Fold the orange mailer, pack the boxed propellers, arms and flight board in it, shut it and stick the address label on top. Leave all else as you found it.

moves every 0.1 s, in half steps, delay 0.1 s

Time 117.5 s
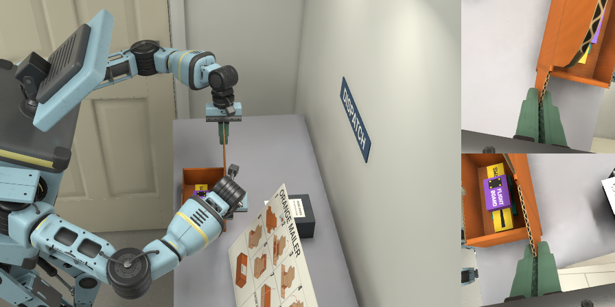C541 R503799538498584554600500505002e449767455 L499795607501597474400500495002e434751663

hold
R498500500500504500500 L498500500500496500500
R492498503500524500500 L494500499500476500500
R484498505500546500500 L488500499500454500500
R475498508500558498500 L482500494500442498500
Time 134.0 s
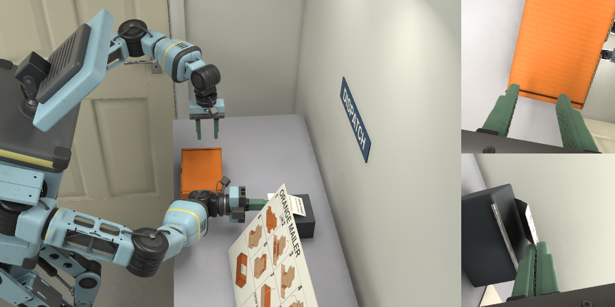C541 R539805552600500502500400499000e454781484 L486799618501599486400500492044e425739674

R480456516
R449462532500502500500
R424480544
R415492549e500508524
R413498551e499510534
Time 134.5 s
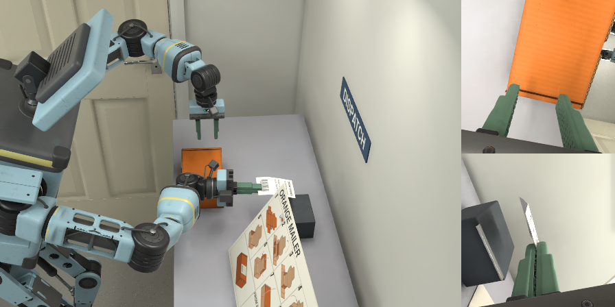C541 R524797561600501502501400500000e454780486 L486800618501599486400500492044e425739674

R413498553e498514540
R411500552500502500500e496518546
R411500550e491518551
R413496551e489516555
R413500551e487518559
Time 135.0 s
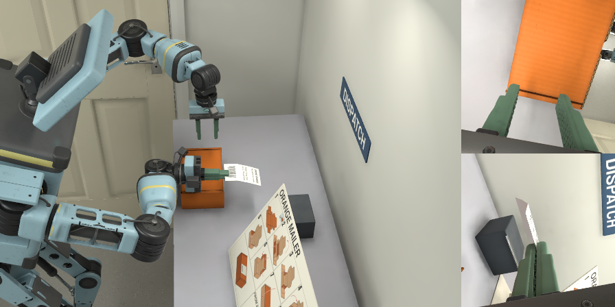C541 R500796575600501501501400500000e453784499 L486799618501599486400500492044e425739674

R413502551500502500500e484518563
R413500551e480516567
R413504549e470532564
R418514545e455556554
R445534531e449570534
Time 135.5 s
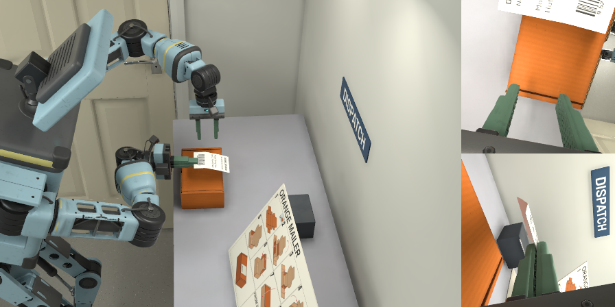C541 R476798589600501500501400500000e445793516 L486800618501599486400500492044e425739674

R473546516e455566512
R492536505e472540502
R498512502
hold
hold
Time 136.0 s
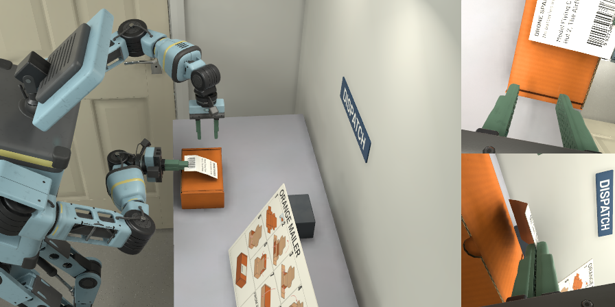C541 R472805591600501500501400500000e439802517 L486799618501599486400500492044e425739674

R500514498e490518495 L509506467504500500460
R500526498e481532490 L518512433510502501460
R500528496500498500500e479532488 L522516412514502501464
R498522496e483522488 L524520408516502499500
R498516498 L519542423514502501500
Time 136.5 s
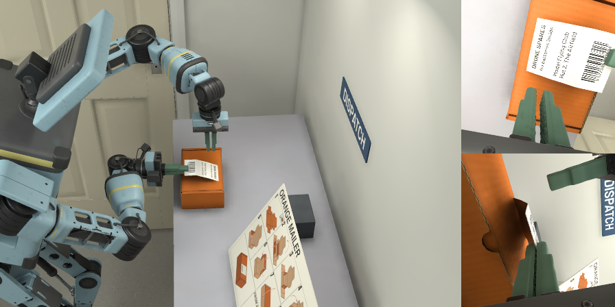C541 R472811590600501501501400500000e435808515 L490803601501600496400500493000e436738658

L513560447508500501500
L506556474e519522470
L503540494
L500528500
L498524500
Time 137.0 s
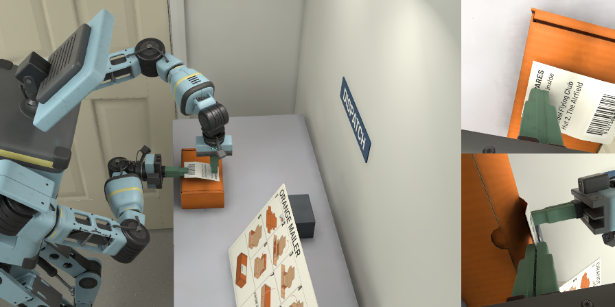C541 R472811590600501501501400500000e434808515 L492816594500600500400500493000e441743649

L500514500
L500508502
hold
hold
R498496502500500500510
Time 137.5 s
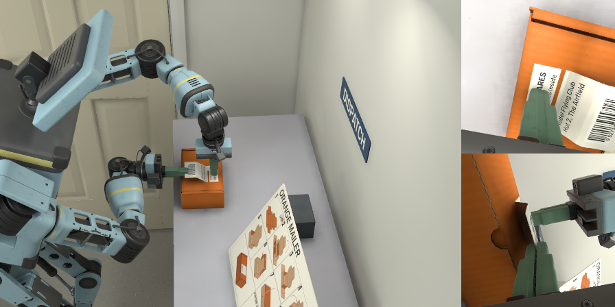C541 R472812590600501501501400500000e434808515 L492817594500600499400500493000e441744650

R494494501500500498509e488512499
R472496500e470530497
R454498494e458542494 L500506502
R454486470e462544473 L500496502
R467472441500500500500e469542447 L498488502
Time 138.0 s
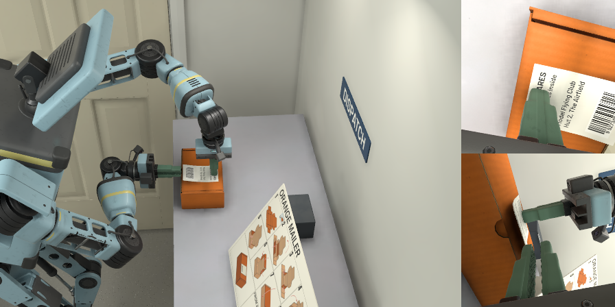C541 R464810587600500501500400500008e427816512 L491817594500600499400500493000e441744650

R479462418e466542429 L482480498
R486456406e459544420 L464482497
R487456400e449542419 L456496496
R488456403e440538424 L460510497
R492460413e449526435 L476520498
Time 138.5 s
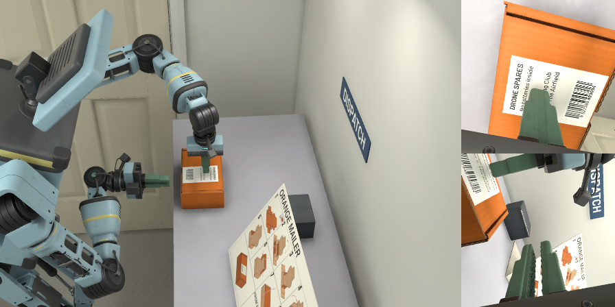C541 R459798562600501502501400500008e414828491 L483815593501600500400501493000e439741654

R492468429e462516449 L492526499
R496482459e478508472 L500520500
R499494486 L498504500
L482488498
L466472499
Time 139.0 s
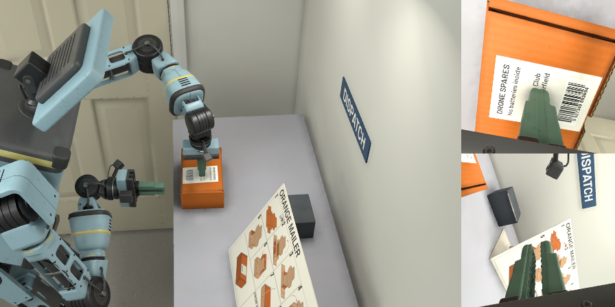C541 R458794552600500501500400500008e409830484 L480817593500600500400500493000e438742655

L458480496
L458504496e493492509
L476524500
L494528499
L500520500
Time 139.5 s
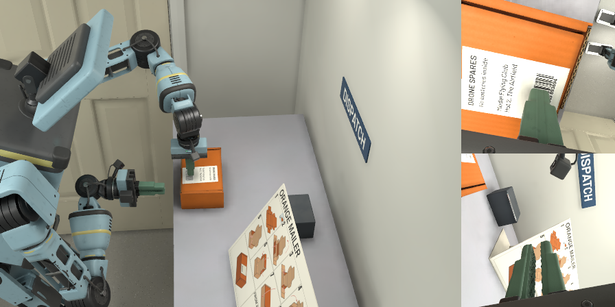C541 R458793552600500501500400500008e409830484 L472818593500600500400500493000e437741658

L500504500
L500480500
L500456500
L500462498
L500486498
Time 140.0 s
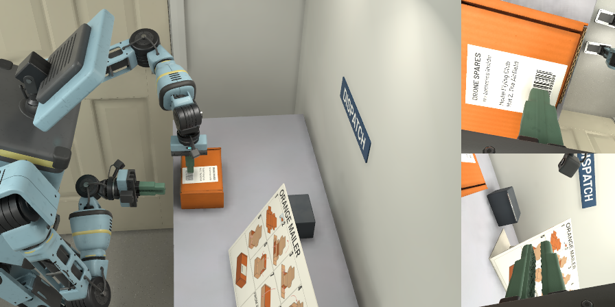C541 R458793553600500501500400500008e409830484 L472811592500600500400500493000e436738658

hold
hold
hold
hold
R500500500500500500540 L499474516498502498540
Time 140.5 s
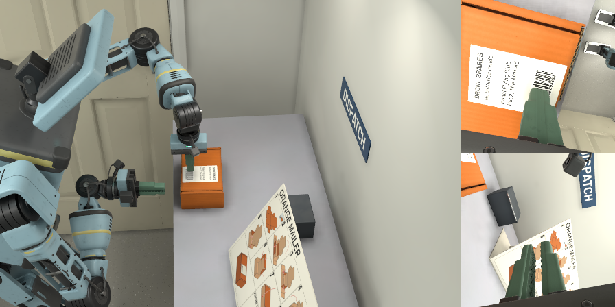C541 R458794552600500501500400500008e409830484 L472811593500600500400500493000e436738658

R500500500500500500540 L497452536496502496540e471472536
R500498502500500500540 L494450564493500491540
R500500502500500500540 L493460584491500489540
R500500502500500500533 L494462594491500489540
L494462596491502489527
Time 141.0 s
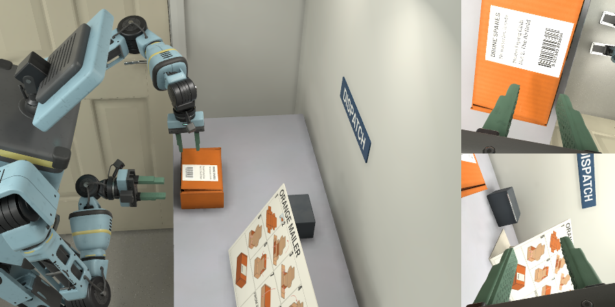C541 R458793553600500501500400500065e409830484 L471799611508599493401508494058e421735676

L492464594491502489500e415508571
L492464592491500489500e412508561
L493468582491500491500e426512548
L492478566493500493500e441516535
L499484536
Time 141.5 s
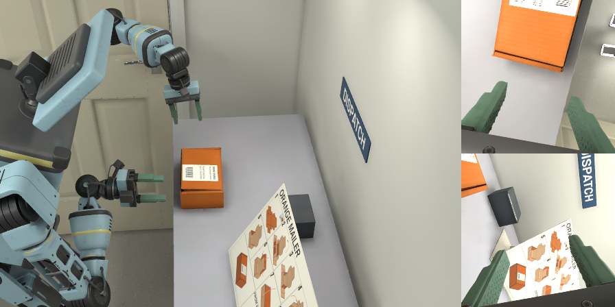C541 R458793553600500502500400500070e409830484 L469790634518597484402517493070e400738692

L499496510
hold
L500500500500500500500
hold
L501502494500500500460
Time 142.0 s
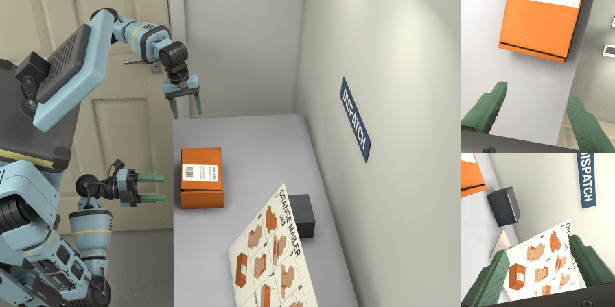C541 R458793553600500501500400500070e409830484 L469789635518597484402518493069e398738692

L503514468504500504460
L503524438509500509460
L503532418511500513460
L502536408511498513467e584480437
L502538404513498513500e587480427
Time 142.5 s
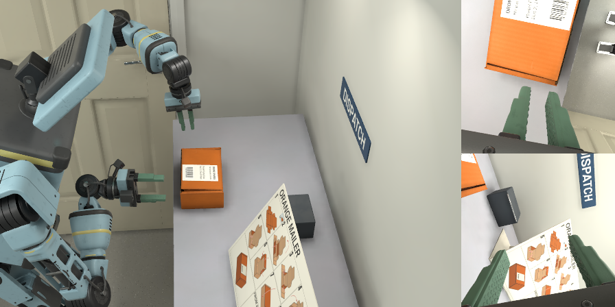C541 R458793553600500501500400500070e409830484 L469796618510599491401509494005e414735682

L502538406513500513500e583488419
L501550418509500513500
L502558436507498509500
L501552464504498504500
L499540490
